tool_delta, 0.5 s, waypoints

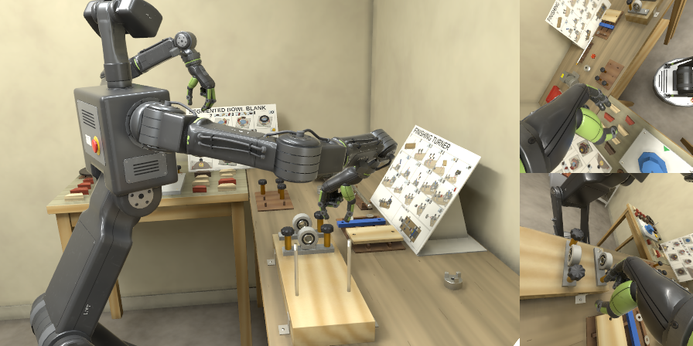R 179 471 1110, 0 100 0, -89 0 45, 25, tips 15 18 124, 16 73 125, 6 43 74, -10 41 65, -21 39 59. L -234 234 1623, -33 94 11, -89 -34 29, 40, tips 15 -19 124, 23 -75 126, 6 -74 125, -10 -41 66, -21 -39 60. Base. Camera 1407, -1 29 96, 100 5 0

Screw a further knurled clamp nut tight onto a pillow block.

R506512502500500500504t500500500i499510501m500500500r500500500l500500500 L500500500t499500500r500500500l500500500 B500500500
